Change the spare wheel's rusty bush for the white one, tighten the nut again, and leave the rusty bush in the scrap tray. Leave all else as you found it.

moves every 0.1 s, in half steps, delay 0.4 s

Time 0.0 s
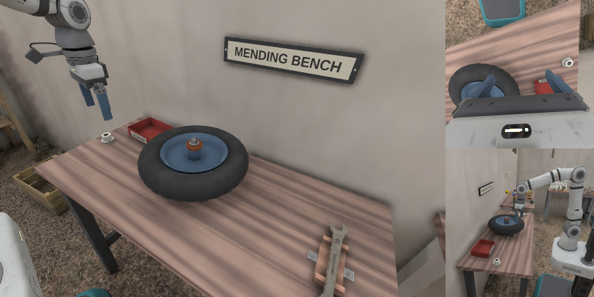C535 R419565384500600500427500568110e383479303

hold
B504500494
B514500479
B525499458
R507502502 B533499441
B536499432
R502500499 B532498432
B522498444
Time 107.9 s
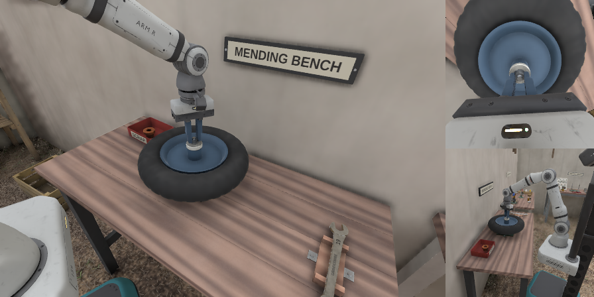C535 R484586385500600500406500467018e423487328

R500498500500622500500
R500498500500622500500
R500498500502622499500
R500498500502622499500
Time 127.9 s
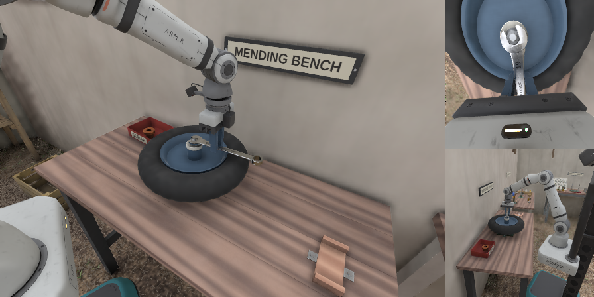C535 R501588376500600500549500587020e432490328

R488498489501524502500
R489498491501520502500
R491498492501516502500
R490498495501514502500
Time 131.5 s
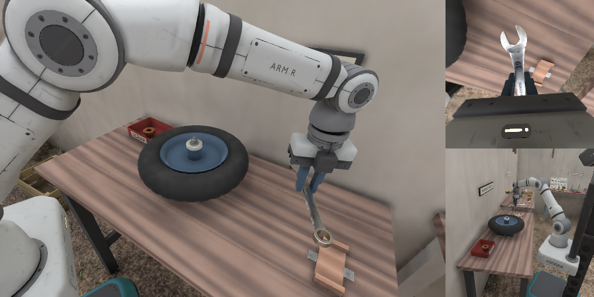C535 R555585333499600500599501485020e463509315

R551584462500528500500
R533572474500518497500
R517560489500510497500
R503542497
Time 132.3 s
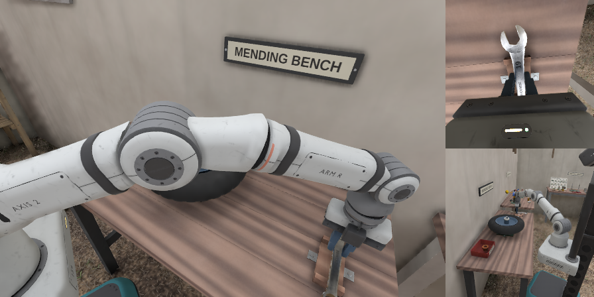C535 R575618318500600500585500447020e485539309

R498500501498500501525
hold
hold
hold
hold
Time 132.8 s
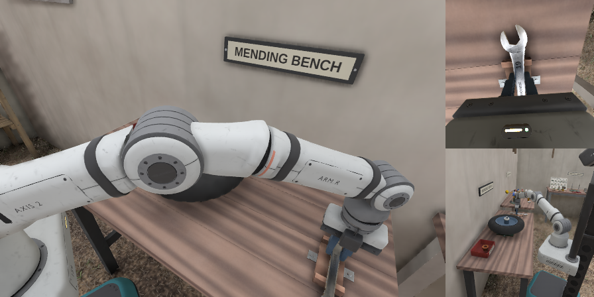C535 R576621318501600500585500447020e485541309

hold
R499490498
R499472498
R499450498
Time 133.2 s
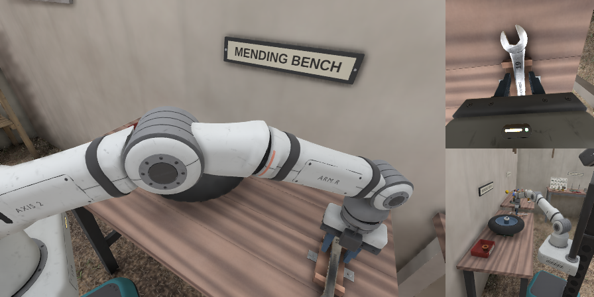C535 R575621318500600500585500447043e485541309

R496438498
R486430499
R475422498
R465422498
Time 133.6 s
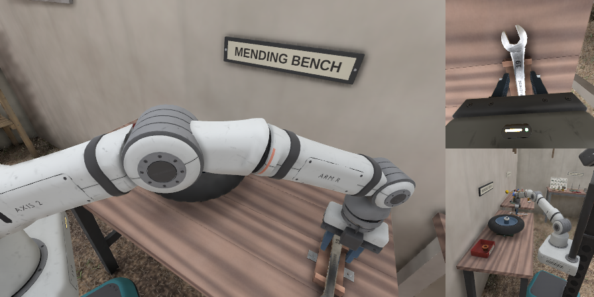C535 R575618318500600499585500447045e485540309

R463430497
R469446497
R477462498
R489478499
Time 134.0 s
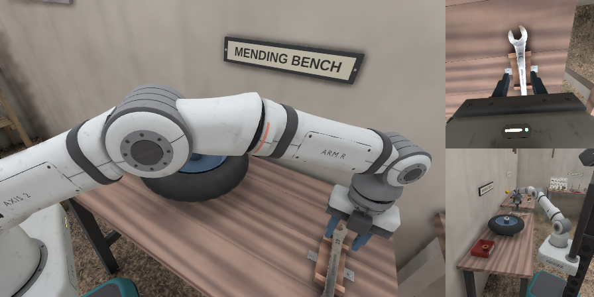C535 R573604318500600500585500447045e481532309

R494490500
hold
R500500500
hold
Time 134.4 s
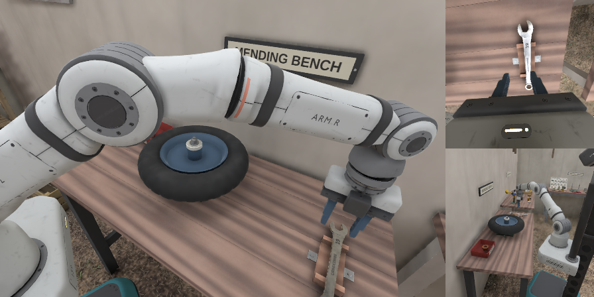C535 R566592317500600500585500447045e474521308

hold
hold
hold
hold
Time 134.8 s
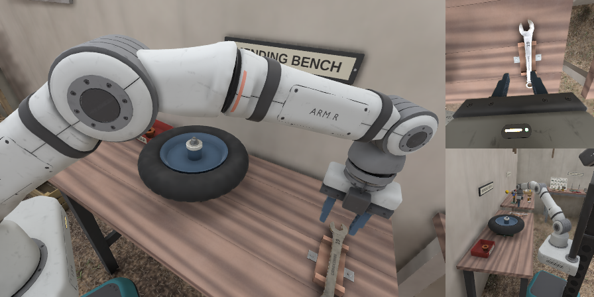C535 R565591317500600499585500447045e474520308

hold
hold
hold
hold
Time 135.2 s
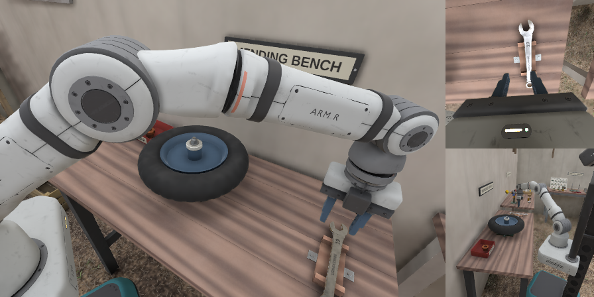C535 R566591317500600499585500447045e474520308

hold
hold
hold
hold
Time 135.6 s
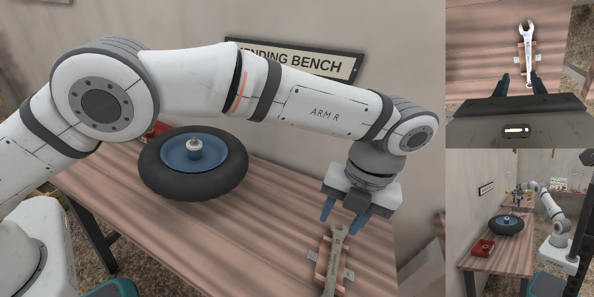C535 R566591317500600499585500447045e474520308

done
